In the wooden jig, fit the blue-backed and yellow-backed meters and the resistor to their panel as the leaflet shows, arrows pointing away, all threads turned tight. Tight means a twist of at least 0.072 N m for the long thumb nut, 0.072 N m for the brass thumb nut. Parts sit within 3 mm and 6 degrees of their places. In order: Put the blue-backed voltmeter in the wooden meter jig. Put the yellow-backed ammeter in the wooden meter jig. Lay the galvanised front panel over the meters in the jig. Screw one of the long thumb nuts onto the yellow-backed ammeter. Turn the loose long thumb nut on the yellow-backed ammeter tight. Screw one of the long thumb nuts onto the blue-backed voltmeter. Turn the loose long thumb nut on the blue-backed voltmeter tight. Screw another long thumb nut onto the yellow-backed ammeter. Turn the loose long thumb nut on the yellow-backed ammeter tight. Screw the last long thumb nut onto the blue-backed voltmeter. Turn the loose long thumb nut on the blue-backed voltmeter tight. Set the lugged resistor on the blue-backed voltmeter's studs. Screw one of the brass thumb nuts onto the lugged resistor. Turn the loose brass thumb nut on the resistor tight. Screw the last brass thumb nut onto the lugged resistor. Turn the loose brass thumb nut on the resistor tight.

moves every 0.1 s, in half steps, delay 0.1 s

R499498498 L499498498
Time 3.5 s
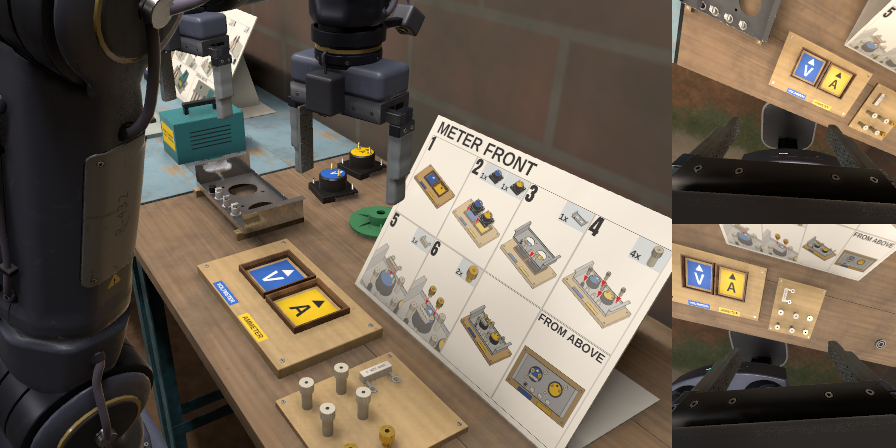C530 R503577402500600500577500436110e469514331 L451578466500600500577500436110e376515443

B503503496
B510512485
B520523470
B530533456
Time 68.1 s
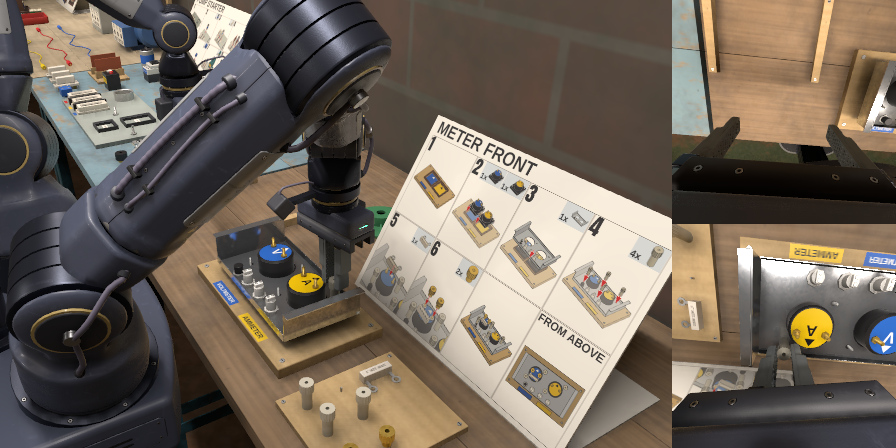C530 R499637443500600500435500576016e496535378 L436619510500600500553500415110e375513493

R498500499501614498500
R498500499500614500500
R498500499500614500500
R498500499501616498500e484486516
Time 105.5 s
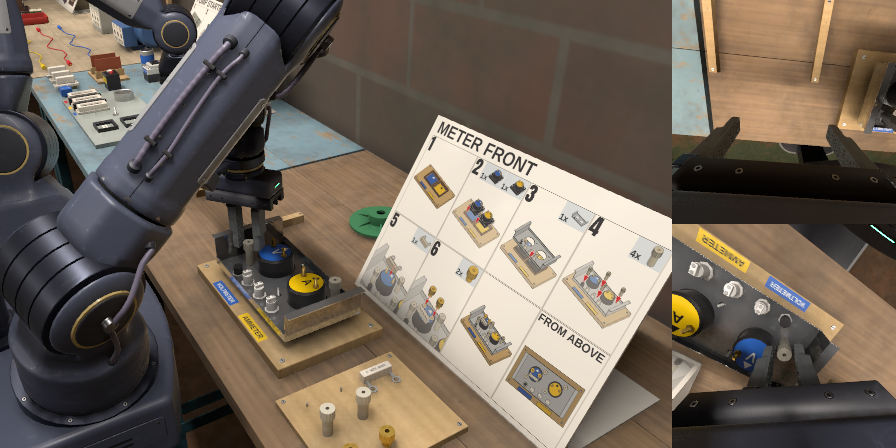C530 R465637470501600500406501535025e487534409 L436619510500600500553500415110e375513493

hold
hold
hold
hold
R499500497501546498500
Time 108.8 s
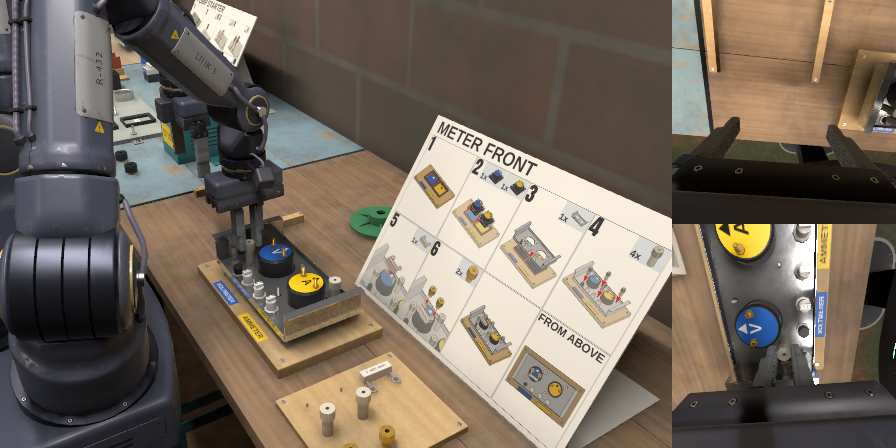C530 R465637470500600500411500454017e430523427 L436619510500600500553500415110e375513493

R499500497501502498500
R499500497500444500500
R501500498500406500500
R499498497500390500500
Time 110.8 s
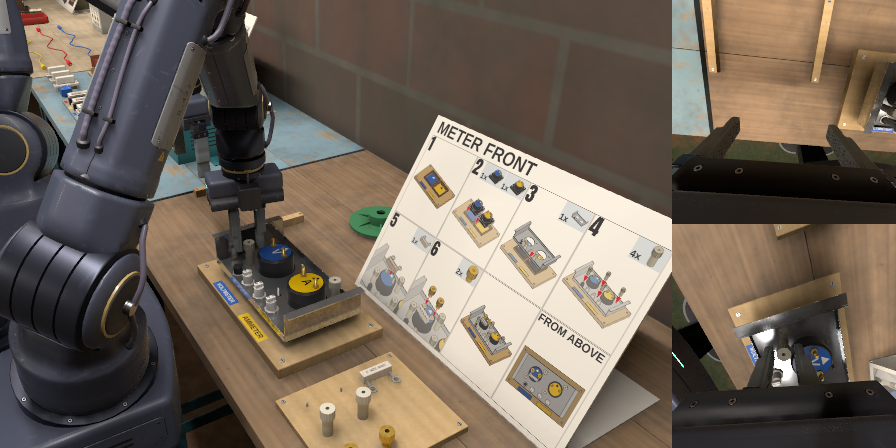C530 R465637469500600500591500542025e466523414 L436619510500600500553500415110e375513493

R499500497501388498500
R498500499500388500500
R499500497500388500500
R501498498500388500500
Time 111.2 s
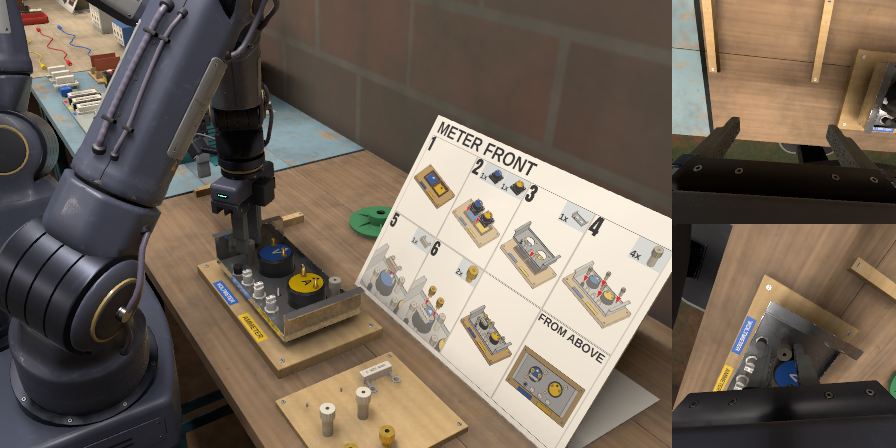C530 R465637469500600501532499595025e474525412 L436619510500600500553500415110e375513493

R499498497500386500500
R498500499500388500500
R498500499500386500500
R499500497501388498500
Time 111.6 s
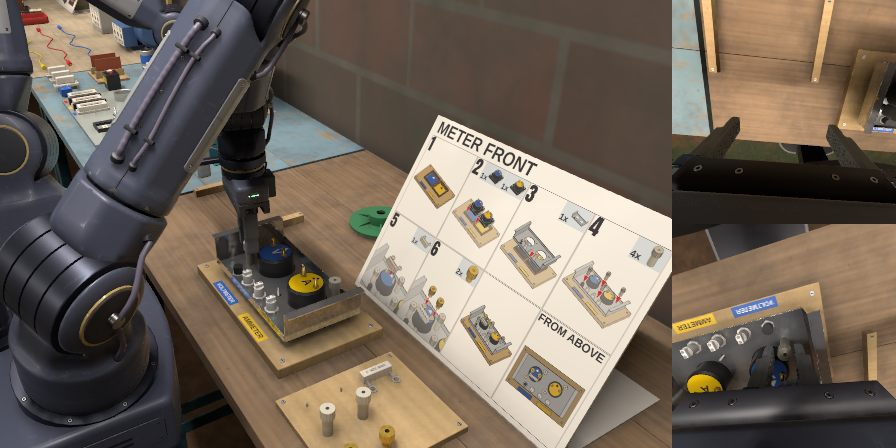C530 R465637469500600500454500589025e482530410 L436619510500600500553500415110e375513493

R499498497501396498475
R499498497500428500500
R500498500500466500500
R498500499500490500500
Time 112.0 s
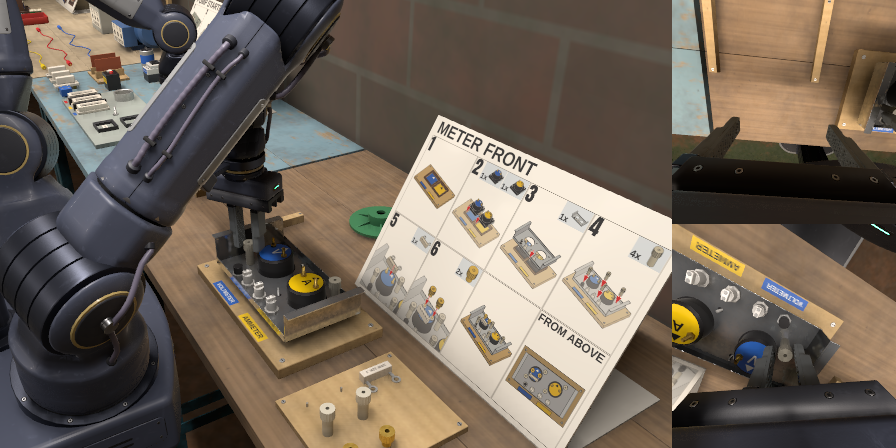C530 R465637469500600501408500539025e488534409 L436619510500600500553500415110e375513493

hold
hold
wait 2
R499500497500546500500
R499500497500592500500
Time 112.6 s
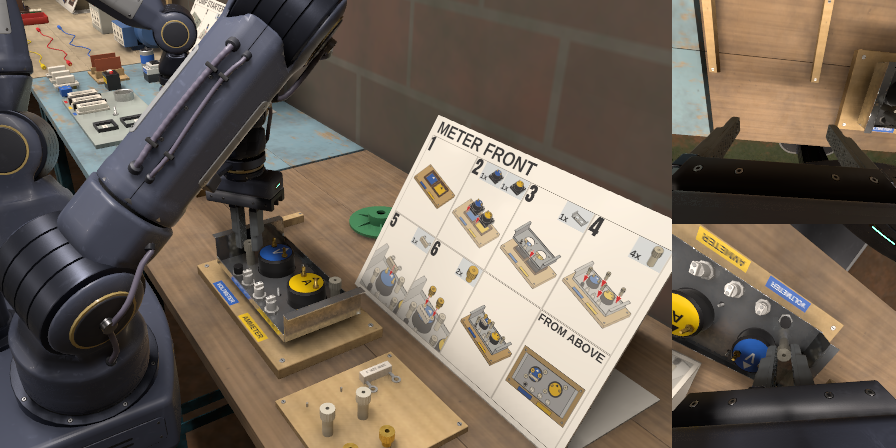C530 R465637469500600501406500535016e488534409 L436619510500600500553500415110e375513493

R499500497500612500500
R499502497500616500500
R499502497500614500500
R499502497500614500500e458478512
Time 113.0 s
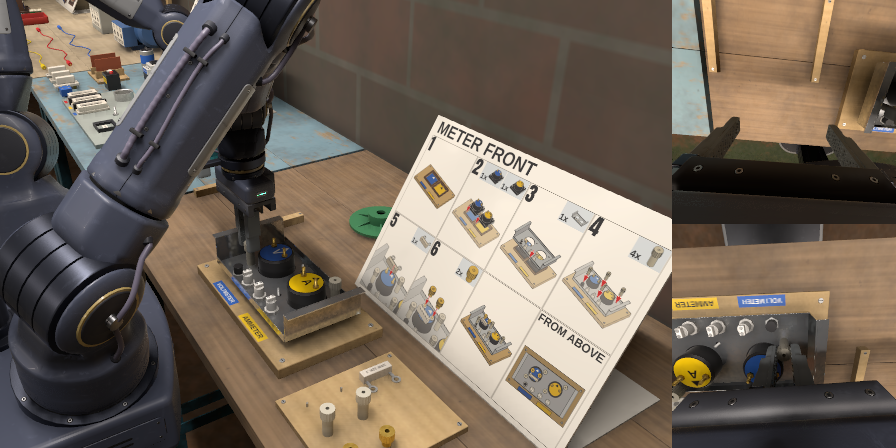C530 R465637469500600501453499588016e482530410 L436619510500600500553500415110e375513493

R499502497500614500500
R499502497500614500500
R499502497500616500500
R499502497500616500500
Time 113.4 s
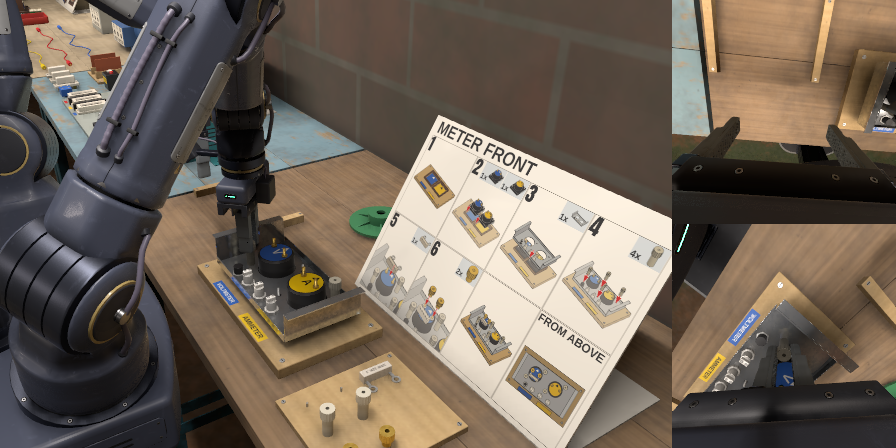C530 R465637469500600500531500595016e474525412 L436619510500600500553500415110e375513493

R499502497500614500500
R498502496500614500500
R498502496500618500500
R498502496500616500500
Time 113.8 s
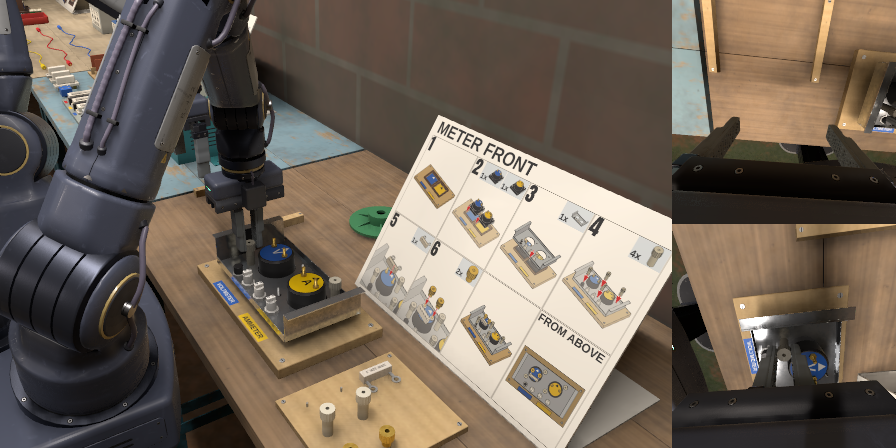C530 R465637470500600500591500541016e466522414 L436619510500600500553500415110e375513493

R498502496500614500500
R498502496500616500500
R498502496500614500500
R498502496500616500500
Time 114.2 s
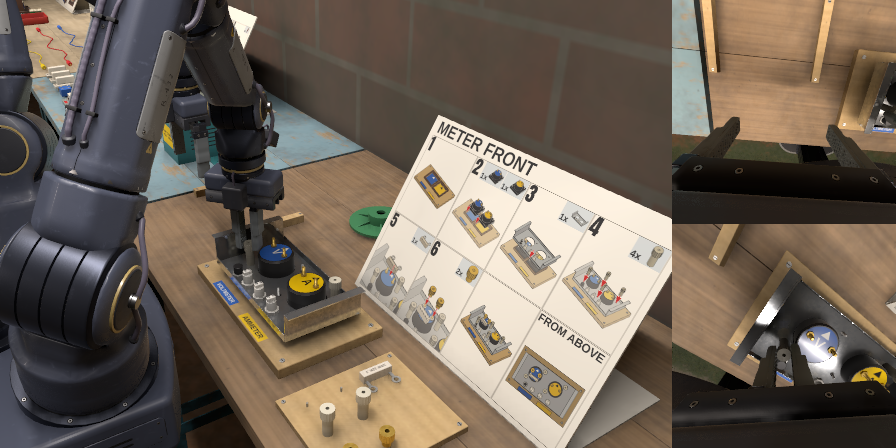C530 R465637469500600500588500452016e455520418 L436619510500600500553500415110e375513493

R498502496500616500500
R498502496500614500500
R498502496500616500500e445500520
R498500496500616500500
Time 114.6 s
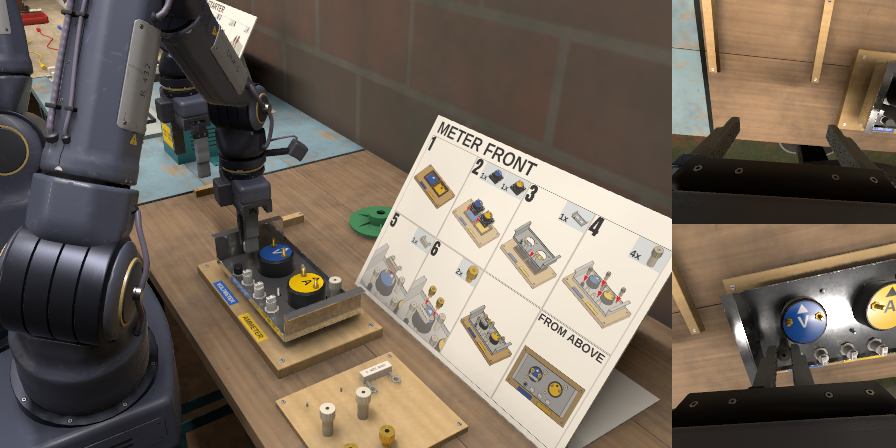C530 R465637469500600500535500406016e449520420 L436619510500600500553500415110e375513493

R498500496500618500500
R497500498500614500500
R497500498500614500500
R497500498500616500500
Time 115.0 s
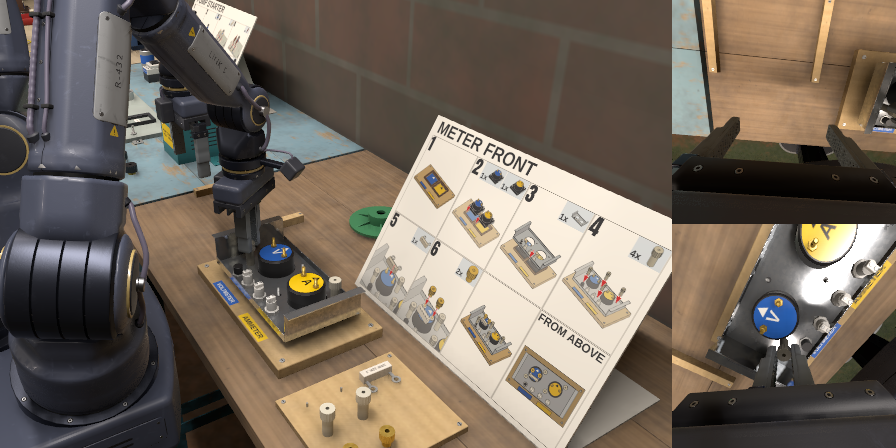C530 R465637469500600500445500416016e435521425 L436619510500600500553500415110e375513493

R497500498500616500500
R497500498500606500510
R498500499498556499508
R499500497498500499500
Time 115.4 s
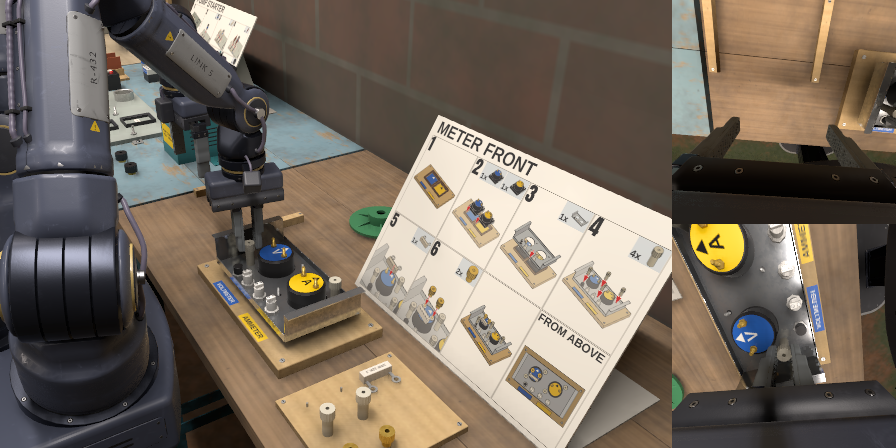C530 R465637469500600501404500472016e428523428 L436619510500600500553500415110e375513493

R499500497500442500500
R499500497500406500500
R499500497500392500500
R499498497500388500500
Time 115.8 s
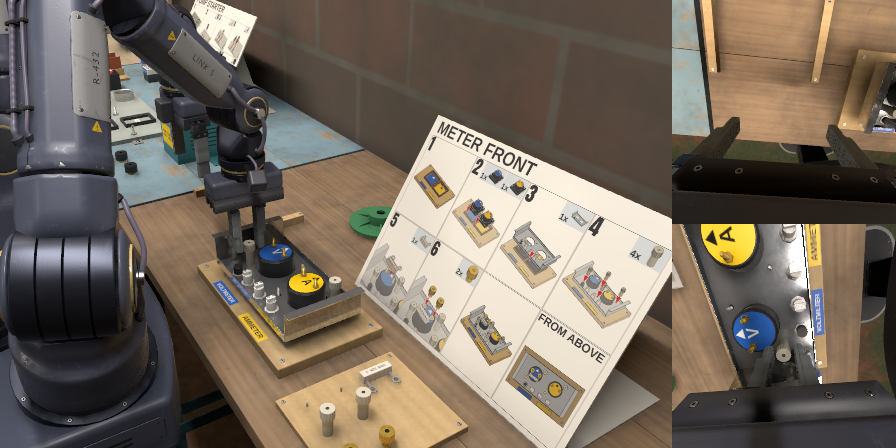C530 R465637469500600500416500446024e431522427 L436619510500600500553500415110e375513493

R499498497499388502500
R499498497499390502500
R500498500500390500500
R499498497500386500500
